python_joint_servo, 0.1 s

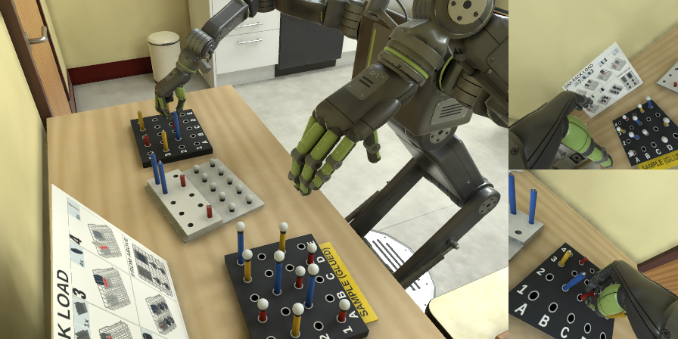R joints 98 60 -112 94 -112 45 -135, 568 -333 76, -1 0 -100, 100 1 -1, 5, tips 14 36 124, 23 54 125, 6 58 125, -10 41 60, -22 40 55. L joints 104 67 -64 98 -98 96 -152, 477 369 360, 0 0 -100, -100 0 0, 96, tips 15 12 123, 21 -106 124, 4 -106 125, -13 -107 122, -28 -104 102. Torso joints 373. Base. Camera 736 717 678, -30 -73 -61, -93 38 0
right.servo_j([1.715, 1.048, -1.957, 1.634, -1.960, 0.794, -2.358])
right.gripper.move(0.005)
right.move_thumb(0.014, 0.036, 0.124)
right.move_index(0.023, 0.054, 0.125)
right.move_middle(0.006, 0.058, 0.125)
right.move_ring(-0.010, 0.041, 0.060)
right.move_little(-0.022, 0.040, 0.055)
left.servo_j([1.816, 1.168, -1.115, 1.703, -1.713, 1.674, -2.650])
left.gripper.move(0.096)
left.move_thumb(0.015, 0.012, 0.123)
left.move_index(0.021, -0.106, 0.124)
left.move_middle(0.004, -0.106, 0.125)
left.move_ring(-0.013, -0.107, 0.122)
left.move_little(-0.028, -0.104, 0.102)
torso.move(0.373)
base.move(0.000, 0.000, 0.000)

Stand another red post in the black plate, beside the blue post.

right.servo_j([1.706, 1.046, -1.959, 1.633, -1.976, 0.784, -2.345])
right.gripper.move(0.000)
right.move_thumb(0.015, 0.039, 0.123)
right.move_index(0.023, 0.053, 0.125)
right.move_middle(0.006, 0.056, 0.125)
right.move_ring(-0.010, 0.042, 0.060)
right.move_little(-0.021, 0.040, 0.055)
